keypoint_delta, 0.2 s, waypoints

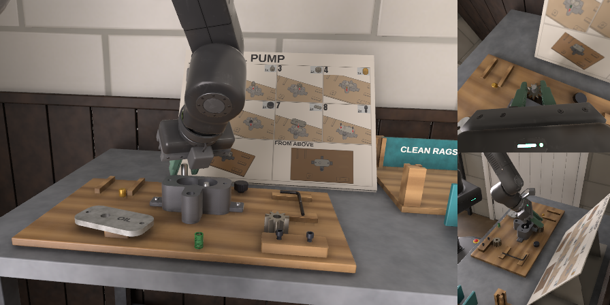R -73 207 637, -26 72 64, 92 0 38, 27. Camera 272, 1 27 96, 100 -3 0

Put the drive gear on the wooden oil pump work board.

R501501500525499510475500490
